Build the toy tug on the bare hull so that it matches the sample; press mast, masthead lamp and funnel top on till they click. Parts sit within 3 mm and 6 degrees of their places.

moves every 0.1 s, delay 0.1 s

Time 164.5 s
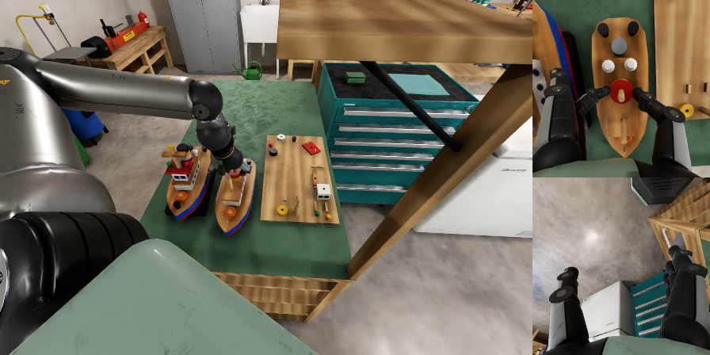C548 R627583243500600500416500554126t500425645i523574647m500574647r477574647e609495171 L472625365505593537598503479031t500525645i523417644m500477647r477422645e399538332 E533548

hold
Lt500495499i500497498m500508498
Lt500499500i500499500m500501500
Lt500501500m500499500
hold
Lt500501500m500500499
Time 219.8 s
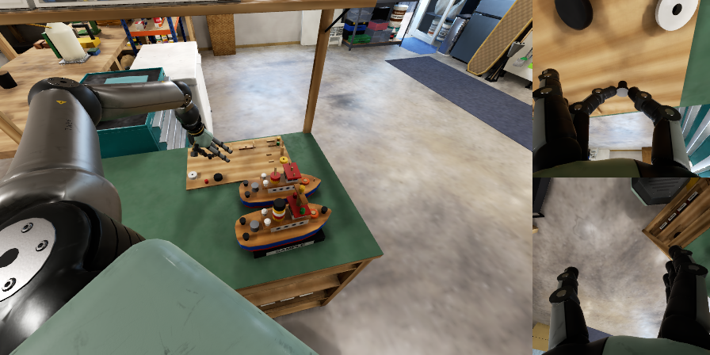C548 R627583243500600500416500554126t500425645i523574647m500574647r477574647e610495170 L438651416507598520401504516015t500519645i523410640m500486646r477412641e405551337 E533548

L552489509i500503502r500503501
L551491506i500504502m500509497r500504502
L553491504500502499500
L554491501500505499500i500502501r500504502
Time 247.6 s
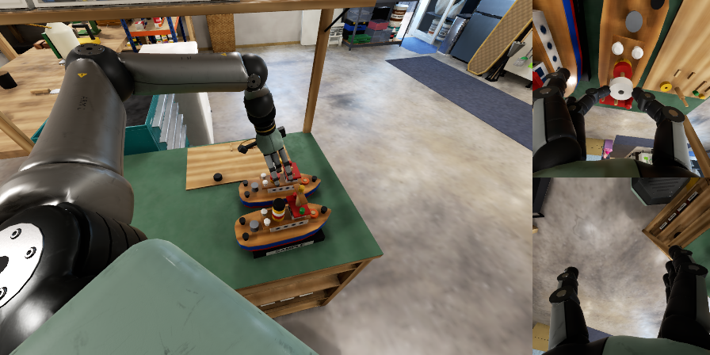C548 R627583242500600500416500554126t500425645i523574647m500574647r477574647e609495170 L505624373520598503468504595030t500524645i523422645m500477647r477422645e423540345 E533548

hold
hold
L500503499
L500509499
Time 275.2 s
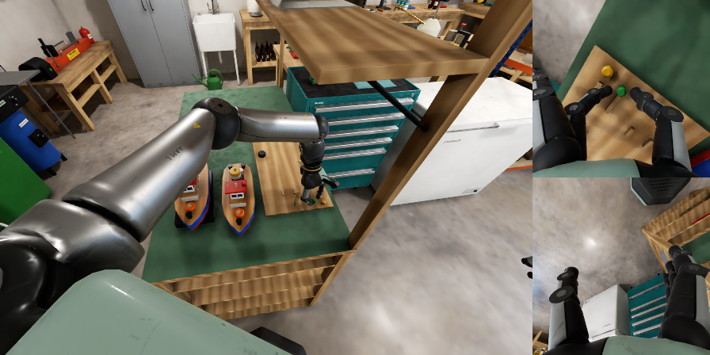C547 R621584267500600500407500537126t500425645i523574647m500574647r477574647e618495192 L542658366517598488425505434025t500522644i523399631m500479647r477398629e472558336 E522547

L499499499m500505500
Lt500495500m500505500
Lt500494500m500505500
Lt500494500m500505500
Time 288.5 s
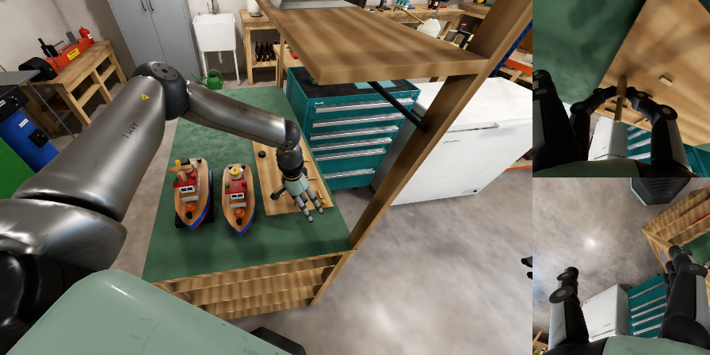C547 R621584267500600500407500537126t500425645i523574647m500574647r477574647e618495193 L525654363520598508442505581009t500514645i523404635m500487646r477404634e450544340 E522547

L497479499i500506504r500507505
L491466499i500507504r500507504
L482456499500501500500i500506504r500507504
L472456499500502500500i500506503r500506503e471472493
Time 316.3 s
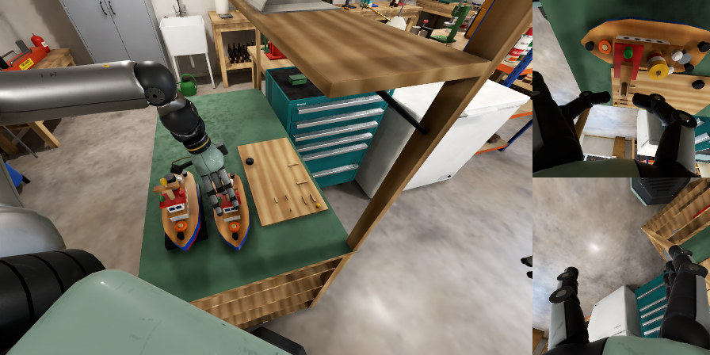C547 R622584267500600500407500537126t500425645i523574647m500574647r477574647e618495193 L468616346528596499475508597029t500524628i523397629m500478630r477397629e384536313 E522547

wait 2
Lt500501503m500498503
Lt500511511m500487511
Lt500529518m500469517
Lt500542515m500461514
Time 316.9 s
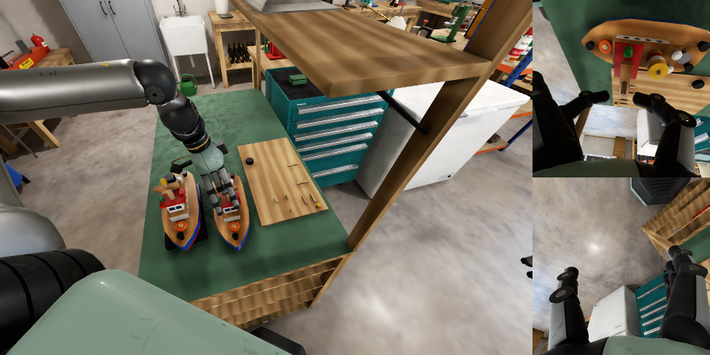C547 R622584267500600500407500537126t500425645i523574647m500574647r477574647e618495193 L468615346528596499475508597035t500527632i523397629m500474634r477397629e384536313 E522547

Lt500540506m500466506
Lm500477499
Lt500514497m500488498
hold
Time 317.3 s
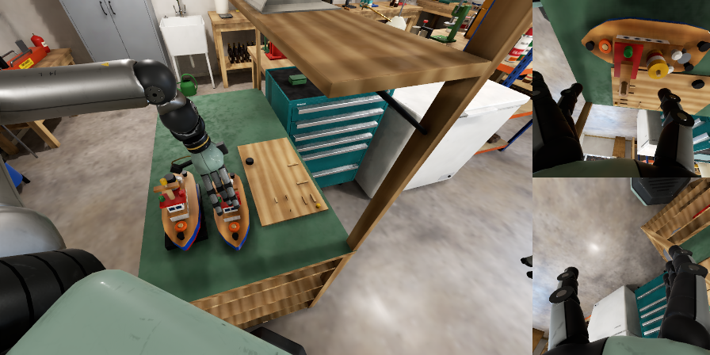C547 R622584267500600500407500537126t500425645i523574647m500574647r477574647e618495193 L468615346528596499475508597124t500572646i523397629m500430647r477397629e384536313 E522547

hold
hold
L508501500500503499500t500497500m500504500
L519504502501507499500t500493500m500508500
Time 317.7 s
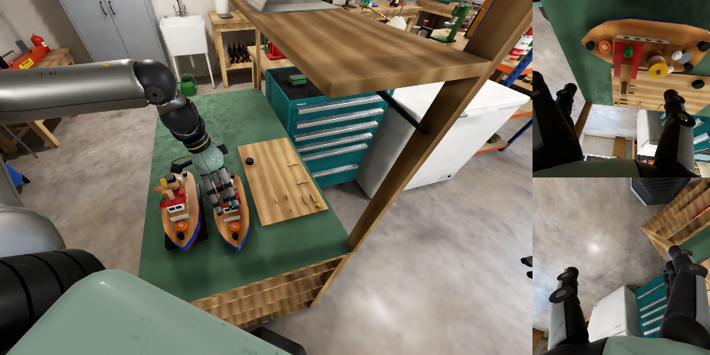C547 R622584267500600500407500537126t500425645i523574647m500574647r477574647e618495193 L468615346528596499475508597126t500575645i523397629m500426646r477397629e384536313 E522547

L533510505501511499500t500490500m500510500
L543516507501514499500t500489500m500510500
L548520508501515498500t500490500m500510500e544493530
L549520508501515497500t500492500m500511500
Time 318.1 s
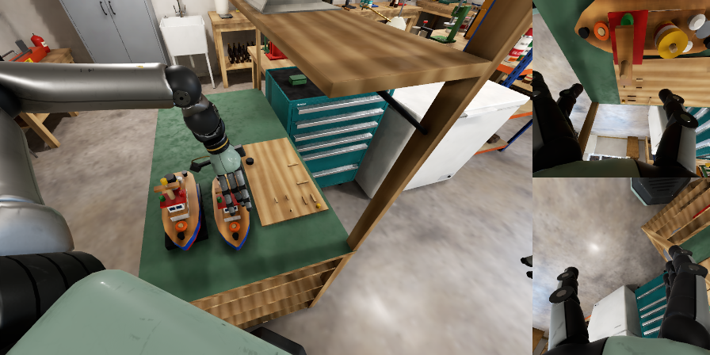C547 R622584267500600500407500537126t500425645i523574647m500574647r477574647e618495193 L484621349529595494494508599108t500564645i523397629m500439647r477397629e400533325 E522547

L549520507501516497500t500494500m500511500
L547521507501516497500t500494500m500511500
L548521508501515497500t500494500m500511500
L548522508500515497500t500493499m500512500
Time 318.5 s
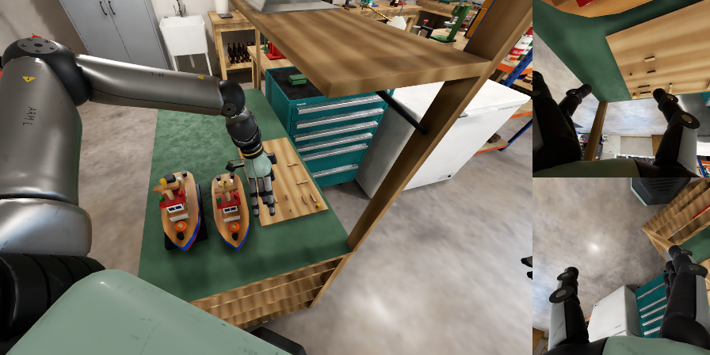C547 R621584267500600500407500537126t500425645i523574647m500574647r477574647e618495193 L505630353530595488518507598087t500557646i523397629m500452647r477397629e422535336 E522547

L548522507500516497500t500492499m500512500
L548523507501516497500t500491500m500512500
L547523508501515497500t500491500m500512500e561513504
L545523507500514498500t500491500m500512500e561515500
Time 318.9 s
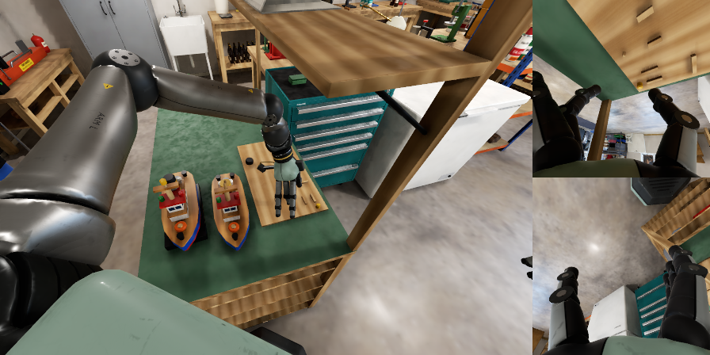C547 R621584267500600500407500537126t500425645i523574647m500574647r477574647e618495192 L527641357530593480541506591065t500548645i523397629m500466647r477397629e448541340 E522547

L538519506500512498500t500491500m500511500
L530517505501510498500t500491500m500505500
L519511503501507498500t500490500m500504500
L509507501t500489500
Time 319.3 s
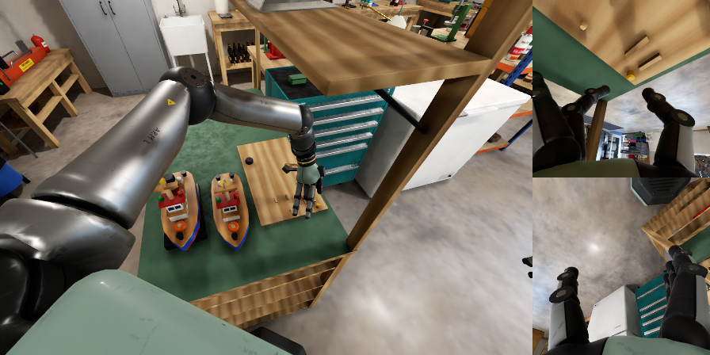C547 R621583267500600500407500537126t500425645i523574647m500574647r477574647e617495192 L542649360528593475557505582045t500539645i523397629m500476647r477397629e466547338 E522547

L502503501t500488500
L499500499500500500500t500498499m500503499
Lt500496499i500502502m500508498r500502501
L499499499t500497500i500501500m500499500r500501500
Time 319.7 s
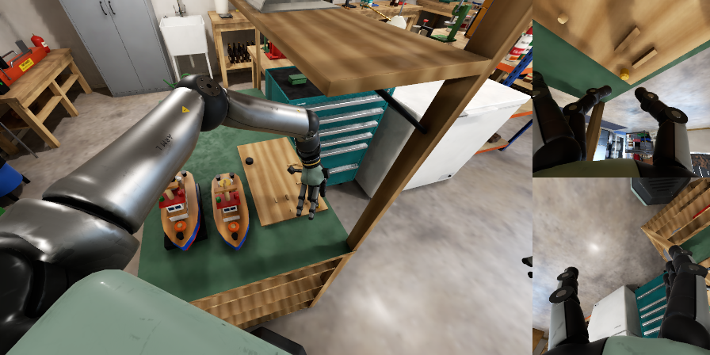C547 R621583267500600500407500537126t500425645i523574647m500574647r477574647e618495192 L544650360528592474558505581033t500529645i523397629m500479646r477397629e468548337 E522547

L499500499t500495500r500499499
L499503500i500499499m500496501
L499506500t500498499i500498498m500503499r500499500
L499509500t500495499i500499499m500510497r500505505
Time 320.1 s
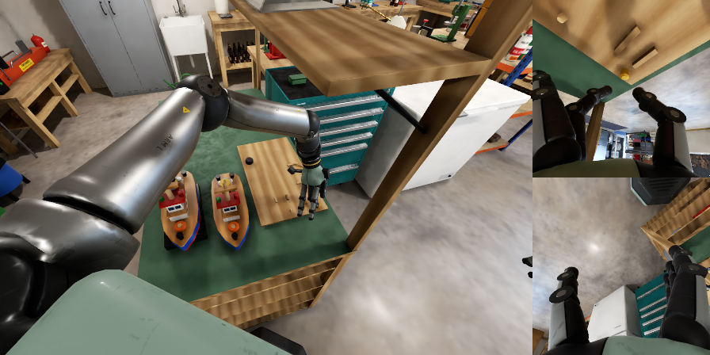C547 R621583267500600500407500537126t500425645i523574647m500574647r477574647e618495192 L544651361528593474558505581030t500526645i523401633m500478647r477397629e468549337 E522547

L499511501t500498500i500496496m500499500r500501501
L499511500i500496496
L499510499i500496496r500498498
L499507500
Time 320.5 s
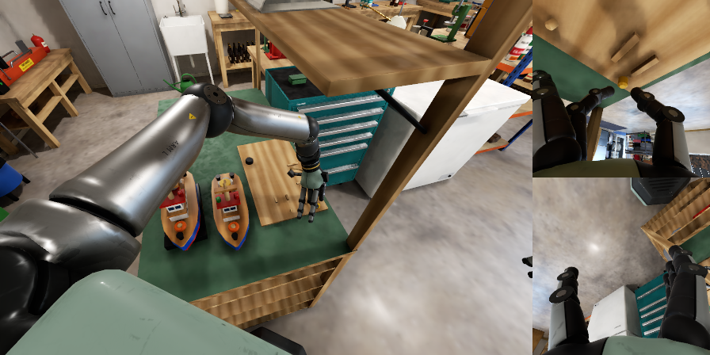C547 R621583267500600500407500537126t500425645i523574647m500574647r477574647e618495192 L544656361528593474558505581025t500523644i523401633m500481646r477399630e469552337 E522547

L499504499
hold
L498500499i500494494
hold
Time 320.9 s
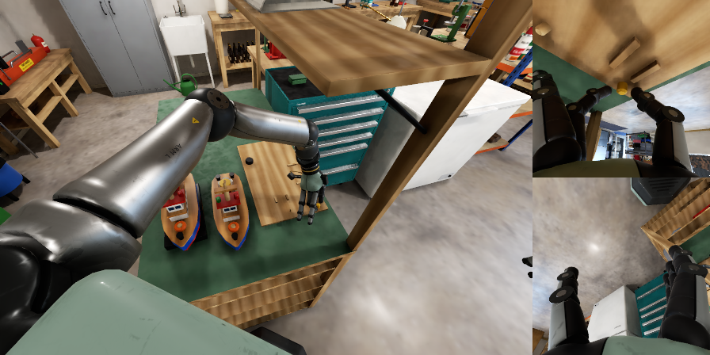C547 R621583267500600500407500537126t500425645i523574647m500574647r477574647e618495192 L544658361528593474558505581028t500523645i523401632m500478646r477398629e470554337 E522547

hold
Li500496496
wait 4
L498499499i500496496
hold
hold
hold
Lt500497500m500503500
Lt500496500m500504500
L499499499t500496500m500504500
Lt500496500m500504500
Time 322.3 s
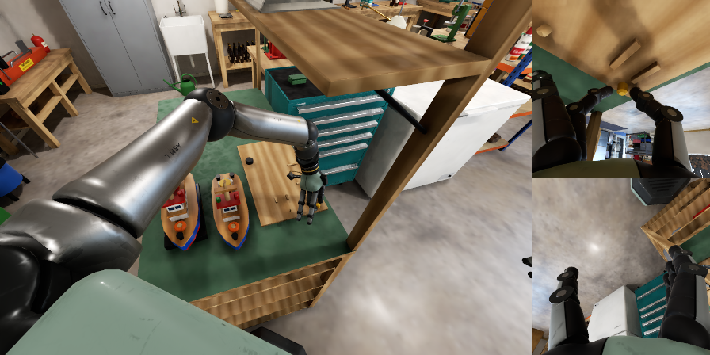C547 R621583267500600500407500537126t500425645i523574647m500574647r477574647e618495192 L544658361528593474558505581021t500520645i523402633m500481646r477398629e470554337 E522547

Lt500496500m500504500
Lt500496500m500504500
Lt500496500m500504500
Lt500496500m500504500
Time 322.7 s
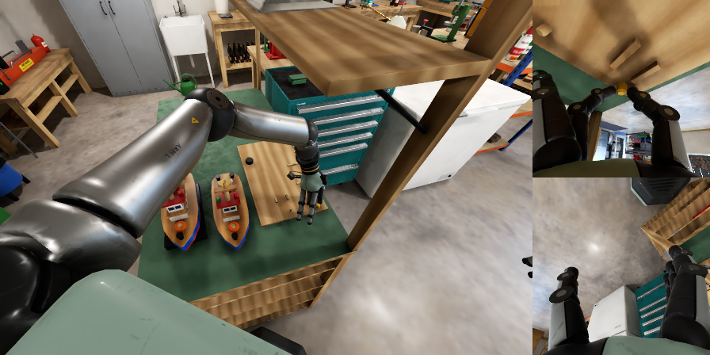C547 R621583267500600500407500537126t500425645i523574647m500574647r477574647e618495192 L544658361528593474558505581015t500517645i523402633m500485646r477398629e470554337 E522547

Lt500498499i500496496m500505498
Lt500491496i500498499m500516493r500505504
Lt500484493i500501501m500525487r500506505
Lt500483492i500505504m500526487r500506505
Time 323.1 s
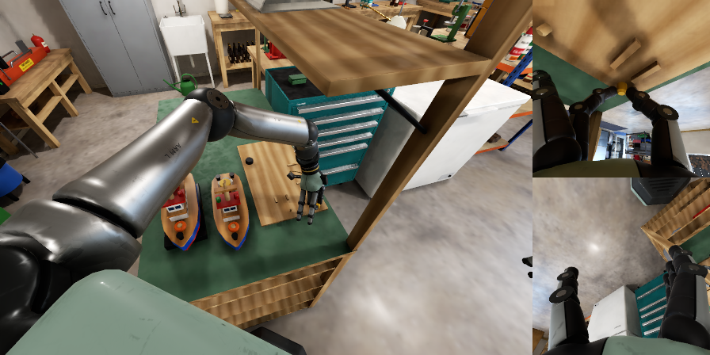C547 R621583267500600500407500537126t500425645i523574647m500574647r477574647e618495192 L544658361528593474558505581011t500516644i523401633m500487646r477400631e470554337 E522547

Lt500482492i500507505r500506505
Li500507505m500525487r500506505
Li500505503r500507505
Li500506504r500507504
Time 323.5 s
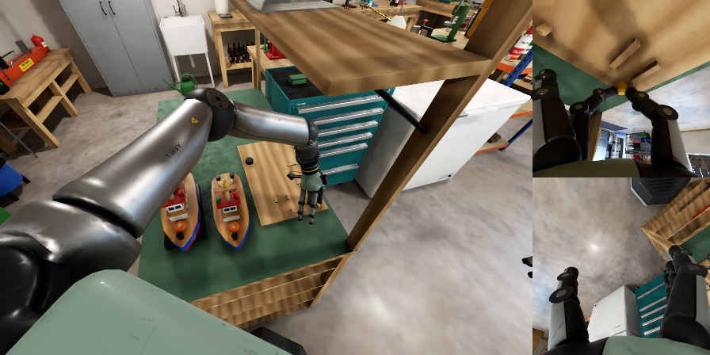C547 R621583267500600500407500537126t500425645i523574647m500574647r477574647e618495192 L544658361528593474558505581009t500515644i523409638m500488645r477406637e470554337 E522547

Li500506504r500504503
Li500506504r500505503
Li500503502r500506503
Li500501500r500502501
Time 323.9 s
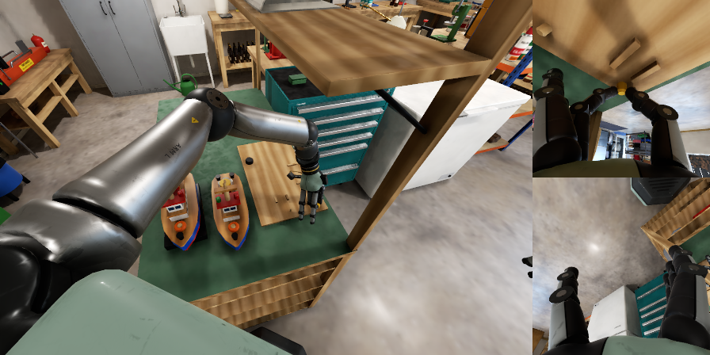C547 R621583267500600500407500537126t500425645i523574647m500574647r477574647e618495192 L544658361528593474558505581009t500515644i523415643m500488645r477415642e470554337 E522547

Lr500502501
Lr500503501
L497495499501499500500i500503501r500503502
L494487498i500504502r500503501
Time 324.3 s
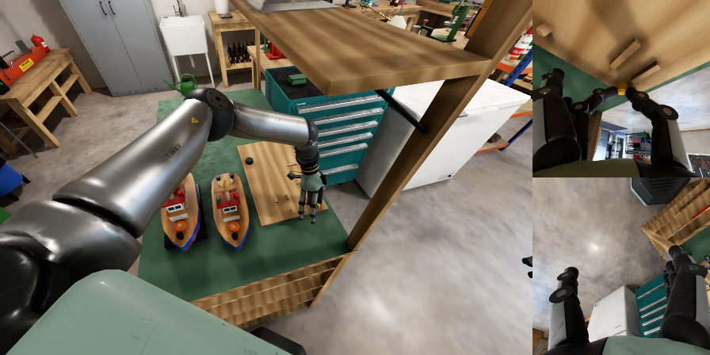C547 R621583267500600500407500537126t500425645i523574647m500574647r477574647e618495192 L544657361528593475557505582007t500514644i523416643m500489645r477418644e469553337 E522547

L484478497500497500500i500505502m500524488r500503501
L471472495500494499500t500488495i500504502m500517491r500501500
L460467494500491500500m500518491r500502501
L457467493500491500500t500505503i500477485m500493504r500477485
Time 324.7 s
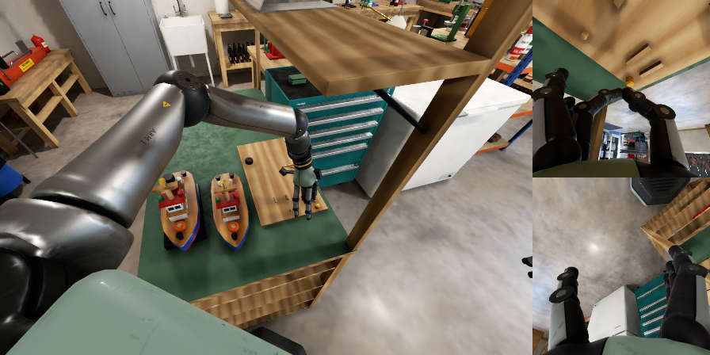C547 R621584267500600500407500537126t500425645i523574647m500574647r477574647e617495192 L535648359530593477552504585000t500508642i523421645m500496642r477420644e458547339 E522547

L473479495499495500500t500502503i500476484m500497504
Lt500500502m500499503
L501500499t500497501r500493494
L501500499500500500500t500496500m500503500
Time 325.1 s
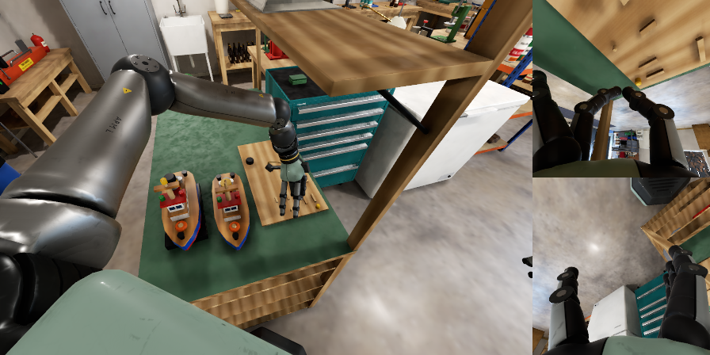C547 R621583267500600500407500537126t500425645i523574647m500574647r477574647e618495193 L527641358531593479546505589000t500510645i523398630m500494647r477398630e444541340 E522547

Lt500498500m500503499
L498499499t500491496i500503503m500515493r500502502
L498499499i500506505r500506505
L501498499500502500500t500495497i500505504m500510495r500505504
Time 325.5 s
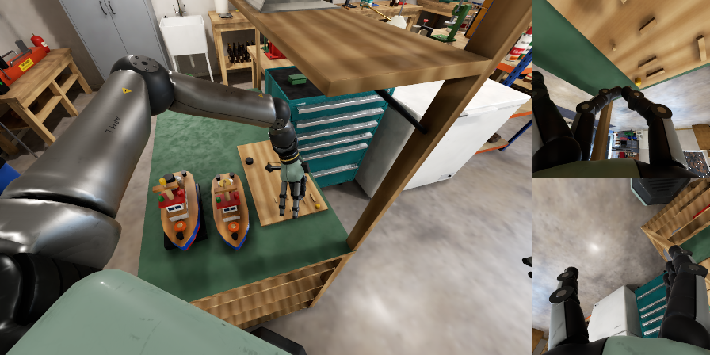C547 R621583267500600500407500537126t500425645i523574647m500574647r477574647e618495192 L527641357532593479546504589000t500508645i523399630m500495646r477398630e443541340 E522547

L505498500500504500500t500505499i500501500m500496499r500501501
L510500501500508500500t500515500i500496496m500484500r500496496
L514503502500511500500t500516500i500495496m500481501r500495496
L517507502500513500500i500497498
